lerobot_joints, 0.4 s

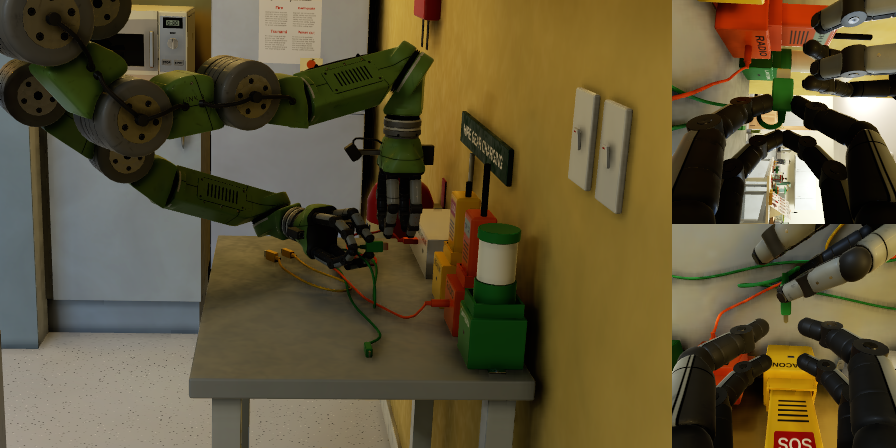R joints -32 42 43 16 44 -124 -18, 580 120 133, 0 0 -100, -7 100 0, 24, tips 19 -20 146, 18 20 146, -18 20 146, -18 -20 146. L joints 23 -34 75 30 123 -96 100, 519 115 100, 55 -83 1, 1 2 100, 10, tips 18 11 145, 18 -15 146, -18 -5 146, -18 3 146. Torso joints 737. Base. Camera 353 -1448 552, 8 96 -26, 100 -7 3
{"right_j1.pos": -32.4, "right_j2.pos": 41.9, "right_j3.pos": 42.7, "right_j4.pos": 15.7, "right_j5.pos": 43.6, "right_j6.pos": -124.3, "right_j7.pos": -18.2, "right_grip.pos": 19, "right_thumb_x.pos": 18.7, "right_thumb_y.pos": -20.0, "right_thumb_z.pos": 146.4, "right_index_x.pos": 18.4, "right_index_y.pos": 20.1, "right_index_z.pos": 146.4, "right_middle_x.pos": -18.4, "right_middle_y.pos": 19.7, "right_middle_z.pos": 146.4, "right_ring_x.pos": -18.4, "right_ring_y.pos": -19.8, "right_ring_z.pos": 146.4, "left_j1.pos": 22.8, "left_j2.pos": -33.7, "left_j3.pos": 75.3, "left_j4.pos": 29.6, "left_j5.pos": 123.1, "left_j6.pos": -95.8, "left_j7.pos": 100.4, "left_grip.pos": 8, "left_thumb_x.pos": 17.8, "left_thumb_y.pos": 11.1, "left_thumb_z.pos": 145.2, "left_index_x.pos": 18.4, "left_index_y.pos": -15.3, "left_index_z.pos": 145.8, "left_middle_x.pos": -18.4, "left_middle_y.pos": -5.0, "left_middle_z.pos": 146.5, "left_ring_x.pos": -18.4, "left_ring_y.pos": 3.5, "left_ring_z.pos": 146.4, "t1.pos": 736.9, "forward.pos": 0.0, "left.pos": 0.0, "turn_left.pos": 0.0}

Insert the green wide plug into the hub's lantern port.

{"right_j1.pos": -28.8, "right_j2.pos": 35.7, "right_j3.pos": 50.7, "right_j4.pos": 16.4, "right_j5.pos": 46.2, "right_j6.pos": -128.5, "right_j7.pos": -19.3, "right_grip.pos": 19, "right_thumb_x.pos": 18.8, "right_thumb_y.pos": -20.0, "right_thumb_z.pos": 145.9, "right_index_x.pos": 18.4, "right_index_y.pos": 20.6, "right_index_z.pos": 146.3, "right_middle_x.pos": -18.4, "right_middle_y.pos": 20.0, "right_middle_z.pos": 146.4, "right_ring_x.pos": -18.4, "right_ring_y.pos": -20.0, "right_ring_z.pos": 146.4, "left_j1.pos": 27.8, "left_j2.pos": -34.8, "left_j3.pos": 77.8, "left_j4.pos": 31.8, "left_j5.pos": 116.2, "left_j6.pos": -95.9, "left_j7.pos": 99.8, "left_grip.pos": 0, "left_thumb_x.pos": 18.1, "left_thumb_y.pos": -27.3, "left_thumb_z.pos": 116.4, "left_index_x.pos": 18.4, "left_index_y.pos": 38.3, "left_index_z.pos": 100.3, "left_middle_x.pos": -18.4, "left_middle_y.pos": 45.9, "left_middle_z.pos": 93.6, "left_ring_x.pos": -18.4, "left_ring_y.pos": -47.6, "left_ring_z.pos": 93.4, "t1.pos": 736.9, "forward.pos": 0.0, "left.pos": 0.0, "turn_left.pos": 0.0}
